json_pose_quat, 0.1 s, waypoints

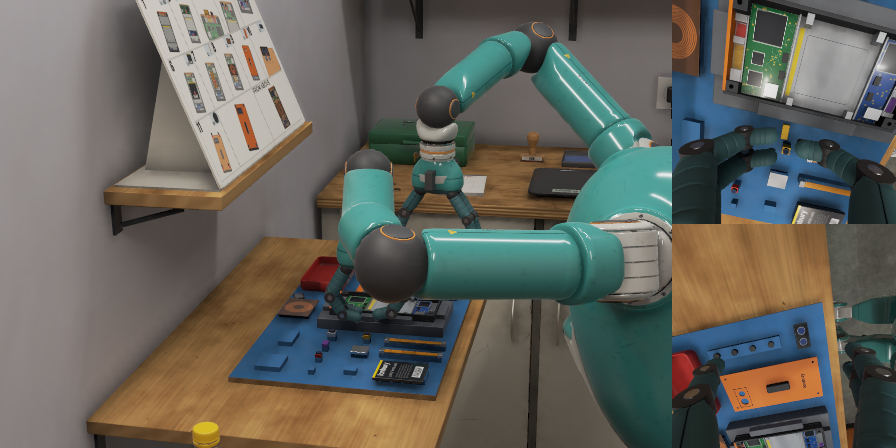R 386 -145 981, 0 0 -100, -99 17 0, 126, tips 0 -75 146, 12 74 147, -12 74 147. L 451 131 937, 3 0 -100, -98 -18 -3, 16, tips 0 19 128, 12 -14 130, -12 -14 130. Base. Camera 89 1681 1602, 24 -92 -30, -97 -25 -2
{"right": {"position": [0.386, -0.145, 0.981], "rotation": [0.001, 0.646, -0.764, 0.000], "gripper": 0.126, "thumb": [0.000, -0.075, 0.146], "index": [0.012, 0.074, 0.147], "middle": [-0.012, 0.074, 0.147]}, "left": {"position": [0.451, 0.131, 0.937], "rotation": [0.010, -0.768, 0.640, -0.013], "gripper": 0.016, "thumb": [0.000, 0.019, 0.128], "index": [0.012, -0.014, 0.130], "middle": [-0.012, -0.014, 0.130]}, "base": [0.000, 0.000, 0.000]}

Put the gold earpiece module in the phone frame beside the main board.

{"left": {"position": [0.451, 0.131, 0.932], "rotation": [0.013, -0.766, 0.642, -0.014], "gripper": 0.012, "thumb": [0.000, 0.015, 0.128], "index": [0.012, -0.012, 0.130], "middle": [-0.012, -0.012, 0.130]}, "base": [-0.001, 0.000, 0.000]}
